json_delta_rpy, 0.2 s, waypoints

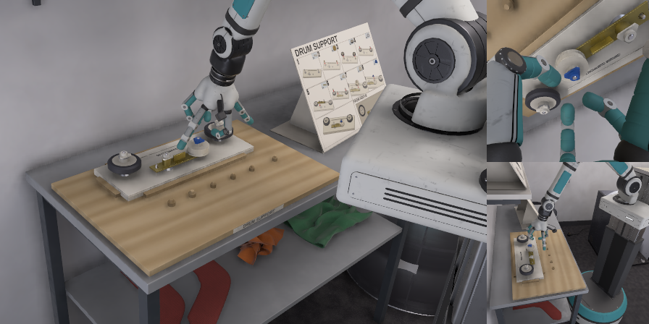R 585 -223 125, 27 -11 -96, 88 -37 29, 36, tips 0 -26 133, 113 -37 129, 15 21 133, -16 21 133, -111 -36 131. Base. Camera 43 900 748, 32 -81 -50, -91 -40 7

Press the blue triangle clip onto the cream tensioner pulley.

{"arm": {"position": {"x": -21.5, "y": 9.9, "z": 28.3}, "rotation": {"roll": -4.7, "pitch": -10.7, "yaw": 0.4}, "thumb": {"thumb_x": 0.0, "thumb_y": 0.6, "thumb_z": -0.8}, "index": {"index_x": 0.1, "index_y": -0.1, "index_z": -0.1}, "middle": {"middle_x": 0.4, "middle_y": 0.3, "middle_z": 0.0}, "ring": {"ring_x": -0.4, "ring_y": 0.3, "ring_z": 0.0}, "little": {"little_x": -2.3, "little_y": -0.9, "little_z": -2.3}}}
